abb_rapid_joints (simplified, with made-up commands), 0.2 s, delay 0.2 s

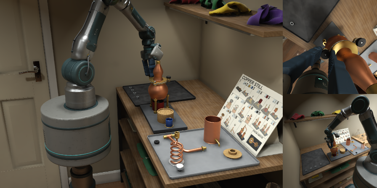R joints -32 25 110 -14 48 -163, 475 223 229, 6 -16 -98, 40 -90 18, 24. Torso joints 272. Base. Camera -52 -1566 825, 23 90 -36, 97 -26 -2
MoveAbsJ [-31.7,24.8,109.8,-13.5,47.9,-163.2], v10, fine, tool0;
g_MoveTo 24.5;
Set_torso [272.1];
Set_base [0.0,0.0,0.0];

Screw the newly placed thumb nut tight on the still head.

MoveAbsJ [-31.2,25.8,108.0,-11.0,51.4,-145.4], v50, fine, tool0;
g_MoveTo 16.9;
Set_base [0.0,-0.1,0.0];
